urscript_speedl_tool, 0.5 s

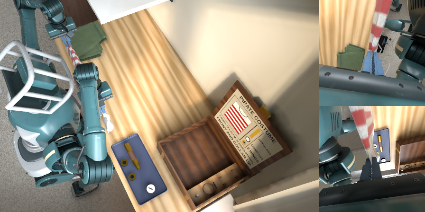R -174 926 426, 9 98 -18, 88 0 48, 4. L -359 954 766, 1 100 0, -88 1 -48, 3. Base. Camera 1284, 5 90 44, 100 -5 0

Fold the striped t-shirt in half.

speedl(in_tool([0.000, 0.000, 0.000, 0.00, 0.00, 0.00]), a=5) # right
rq_move(255) # right
speedl(in_tool([0.000, 0.000, 0.000, 0.00, 0.00, 0.00]), a=5) # left
rq_move(253) # left
set_base([0.000, 0.000, 0.000])
